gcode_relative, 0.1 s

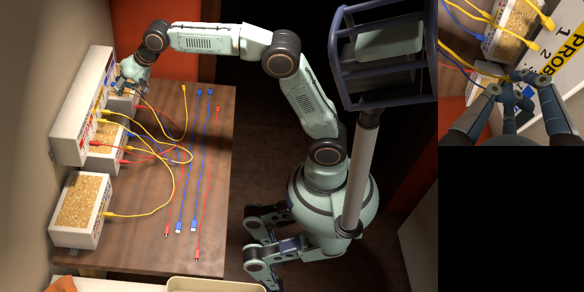R 642 -68 228, 50 0 -86, 86 -3 50, 17, tips 0 28 101, 11 0 142, -11 0 142. Base. Camera 345 938 1129, -2 -67 -74, -100 -5 7

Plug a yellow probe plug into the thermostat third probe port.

G91 G1 X2.8 Y5.4 Z-6.3 A0.0 B-1.0 C0.1 S18.7
